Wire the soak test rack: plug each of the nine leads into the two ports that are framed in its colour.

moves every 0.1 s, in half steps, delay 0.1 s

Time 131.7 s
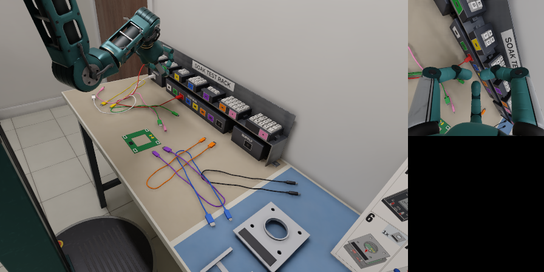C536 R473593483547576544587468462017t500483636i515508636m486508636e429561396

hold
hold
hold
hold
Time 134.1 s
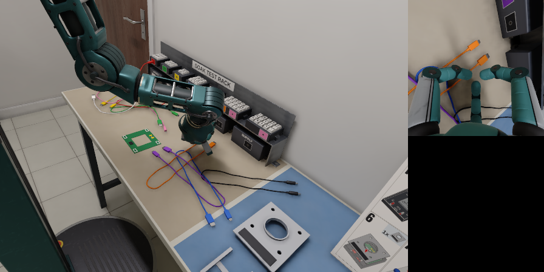C536 R513627413533585540594474478017t500483636i515508636m486508636e448555386

R500500500
hold
hold
R506504511
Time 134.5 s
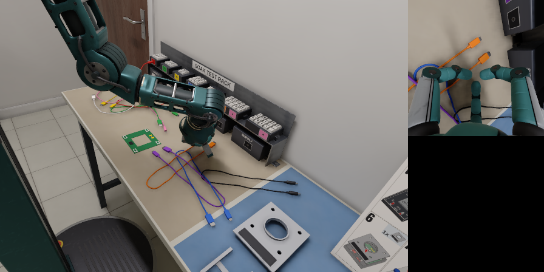C536 R514628412533586540594474478017t500483636i515508636m486508636e448554386

R512508520
R519512529501500499500
R523518533
R519520529
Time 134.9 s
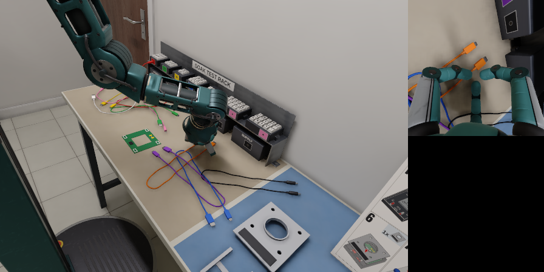C536 R517630417533585540594474478017t500483636i515508636m486508636e451553387

R512520517
R504518507
R500514500
R500506500
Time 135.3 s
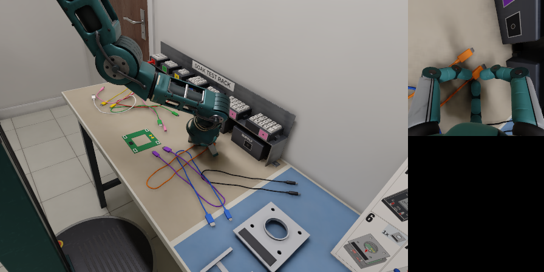C536 R519634420533585540594474478017t500483636i515508636m486508636e457551389

R500502500
R500502500
hold
Rt500503500i498499500m502499501
Rt500506500i496498500m503498501
R500504500m504498500
